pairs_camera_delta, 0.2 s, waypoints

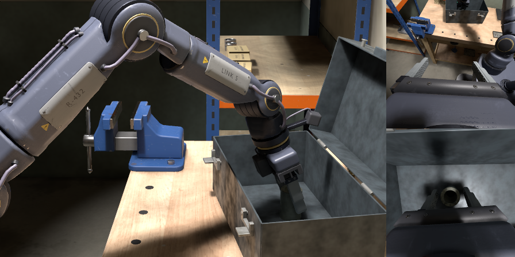R 194 136 1238, 35 86 38, 23 32 -92, 64. L -562 -134 1173, 79 56 27, 7 35 -94, 110. Camera 1461, -1 -94 -33

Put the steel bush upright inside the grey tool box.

R: position x=-1 y=-18 z=-6 | L: position x=+0 y=+0 z=+0 rotation rx=+0.1 ry=+0.0 rz=-0.1
